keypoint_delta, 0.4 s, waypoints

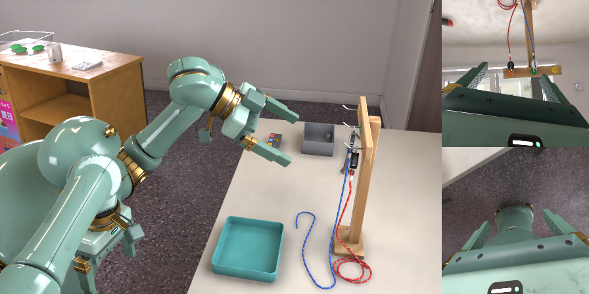R -216 584 583, 0 100 0, -40 0 -92, 110. L 120 363 698, 86 51 -7, 23 -26 94, 110. Camera 671, -1 48 88, 100 2 0

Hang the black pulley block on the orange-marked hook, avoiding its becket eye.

R501501500500499500500499500 L497498501501501499498501499
